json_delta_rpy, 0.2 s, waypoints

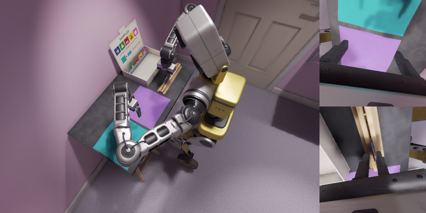R 313 -83 84, 0 0 -100, -100 1 0, 18. L 363 262 139, 0 0 -100, 100 -3 0, 110. Base. Camera -10 542 933, 26 -41 -87, -88 -47 -4

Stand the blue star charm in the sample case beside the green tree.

{"right": {"position": {"x": -2.4, "y": 0.7, "z": -18.6}, "rotation": {"roll": 0.2, "pitch": -0.2, "yaw": 0.0}}, "left": {"position": {"x": -0.1, "y": -0.2, "z": 0.1}, "rotation": {"roll": -0.1, "pitch": 0.0, "yaw": 0.1}}}
